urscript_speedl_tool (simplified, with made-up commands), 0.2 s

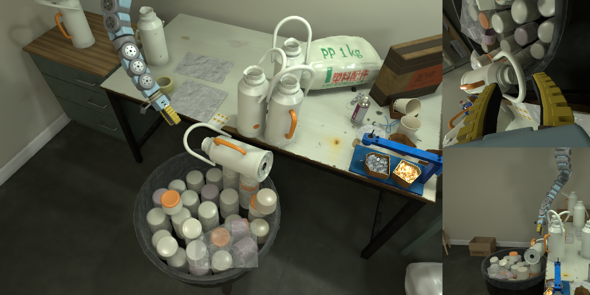R -245 1015 959, 54 73 -41, -49 68 55, 53. Base. Camera 1088, -3 78 62, 100 3 0

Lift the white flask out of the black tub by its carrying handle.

speedl(in_tool([0.000, 0.000, 0.000, 0.00, 0.00, 0.00]), a=5)
rq_move(110)
set_base([-0.006, 0.080, 0.00])
